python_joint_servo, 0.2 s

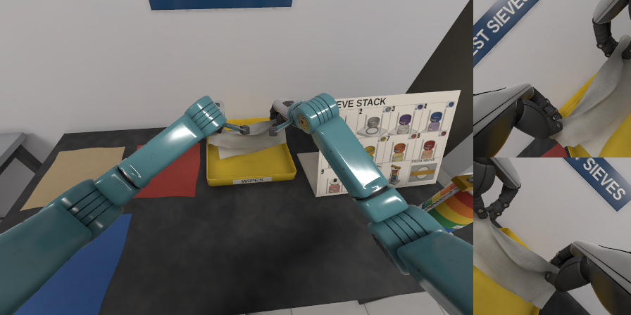R joints 49 14 -32 88 13 -67 24, 657 -126 938, 28 5 -96, 94 16 29, 0, tips 17 49 120, 22 63 125, 4 63 125. L joints 59 9 -52 83 3 -75 53, 652 56 938, 29 1 -96, -96 -4 -29, 0, tips 15 -35 124, 22 -49 125, 5 -50 124. Torso joints 298. Base. Head 0 48. Camera 150 0 1352, 67 0 -74, 0 -100 0
right.servo_j([0.858, 0.250, -0.553, 1.544, 0.232, -1.168, 0.415])
right.gripper.move(0.000)
right.move_thumb(0.017, 0.049, 0.120)
right.move_index(0.022, 0.063, 0.125)
right.move_middle(0.004, 0.063, 0.125)
left.servo_j([1.034, 0.162, -0.912, 1.446, 0.047, -1.318, 0.926])
left.gripper.move(0.000)
left.move_thumb(0.015, -0.035, 0.124)
left.move_index(0.022, -0.049, 0.125)
left.move_middle(0.005, -0.050, 0.124)
torso.move(0.298)
base.move(0.000, 0.000, 0.000)
head.move(0.001, 0.839)

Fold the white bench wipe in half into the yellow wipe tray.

right.servo_j([0.913, 0.210, -0.558, 1.375, 0.227, -1.046, 0.384])
right.move_thumb(0.019, 0.068, 0.110)
right.move_index(0.021, 0.045, 0.118)
right.move_middle(0.004, 0.055, 0.121)
left.servo_j([1.067, 0.120, -0.908, 1.280, 0.027, -1.189, 0.922])
left.move_thumb(0.016, -0.044, 0.122)
left.move_index(0.020, -0.040, 0.121)
